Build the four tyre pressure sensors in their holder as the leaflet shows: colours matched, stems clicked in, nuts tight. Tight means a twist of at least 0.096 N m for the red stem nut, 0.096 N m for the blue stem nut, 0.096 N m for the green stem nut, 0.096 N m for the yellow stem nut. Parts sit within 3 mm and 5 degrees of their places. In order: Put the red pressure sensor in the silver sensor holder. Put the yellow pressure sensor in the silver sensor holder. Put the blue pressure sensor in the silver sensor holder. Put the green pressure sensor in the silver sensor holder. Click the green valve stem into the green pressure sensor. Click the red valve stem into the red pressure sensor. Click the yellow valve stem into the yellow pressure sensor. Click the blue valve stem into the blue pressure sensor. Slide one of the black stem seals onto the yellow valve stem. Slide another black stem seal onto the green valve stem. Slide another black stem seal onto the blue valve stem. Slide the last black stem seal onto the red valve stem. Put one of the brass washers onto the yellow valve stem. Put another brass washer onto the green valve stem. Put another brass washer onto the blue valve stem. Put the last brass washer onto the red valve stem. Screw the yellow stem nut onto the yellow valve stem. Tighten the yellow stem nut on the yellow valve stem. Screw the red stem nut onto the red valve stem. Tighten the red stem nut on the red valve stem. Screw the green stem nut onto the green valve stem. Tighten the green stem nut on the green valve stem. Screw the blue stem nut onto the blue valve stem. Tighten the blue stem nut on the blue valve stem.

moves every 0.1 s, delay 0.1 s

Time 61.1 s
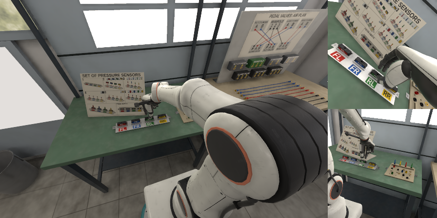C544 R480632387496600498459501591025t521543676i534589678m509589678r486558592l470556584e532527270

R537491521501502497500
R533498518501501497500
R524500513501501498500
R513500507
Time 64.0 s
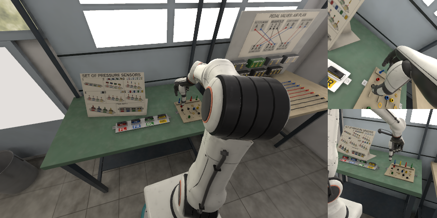C544 R534625418499600500468500595053t521509677i522606667m509562605r486557594l470556584e535529293

R545507525500502499500t500511496i502490493
R544509524500503499500t500510491i501490498
R543511524501503499500t501511483i501494499
R541513523501503499500t501510482i500495500
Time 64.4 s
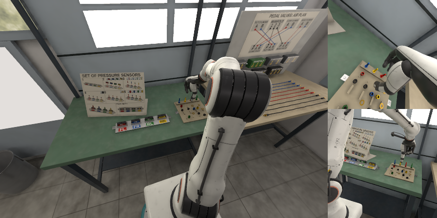C544 R553629429499600499471501596032t522524671i524593657m509561605r486557594l470556584e542534307

R537513520t501511487i500496500
R530511516502502499500t501510494
R521508511t501509499
R509503505t501506500i500499500
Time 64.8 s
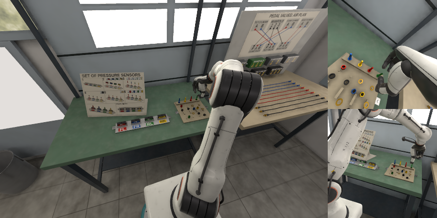C544 R568634438499600499474500597016t523538655i525589657m509561605r486557594l470556584e548540316

R502500501501501499500t501503500
R499498499t501502500
Rt500500499
Rt500501499i500497499m500501499r500500499l500500499
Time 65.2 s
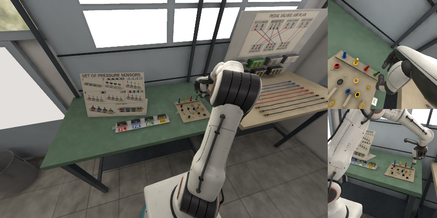C544 R570635439500600500475500597011t524543655i525589657m509561605r486557594l470556584e548540316

Rt500502500i500499500m500501501r500500501l501500500
R499498498t500503500i500497499m500501500r500501500
Rt500502500i500501500m500500501r500500501
hold
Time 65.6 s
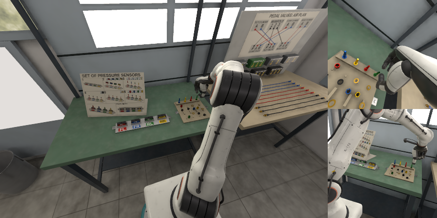C544 R570635439500600500475500597008t524545654i525588656m509562605r486557594l470556584e548540316

R499499499i500501500
hold
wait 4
R499505499
R498512498
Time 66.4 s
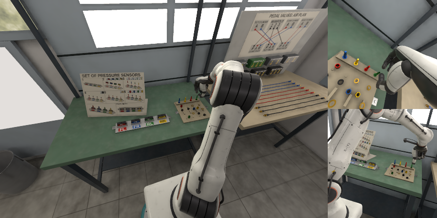C544 R570636439500600500475500597008t524545654i525588656m509562605r486557594l470556585e548540316

R498518498
R499520499
R499519499
R499514499
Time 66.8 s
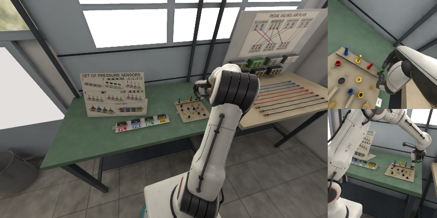C544 R569644438500600500475500597009t524545654i525588656m509562605r486557594l470556585e548541318

R500507499
hold
hold
Rt500502500i500497500
Rt500505500i500495500
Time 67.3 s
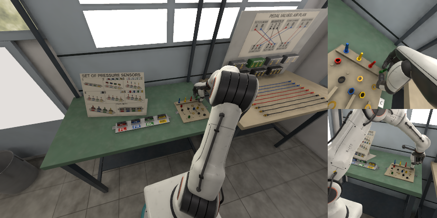C544 R569646438500600500475500597008t524546654i525588656m509562605r486557594l470556585e549542319

hold
Ri501495500
Rt500502500i501495500
Rt500502500i501495500
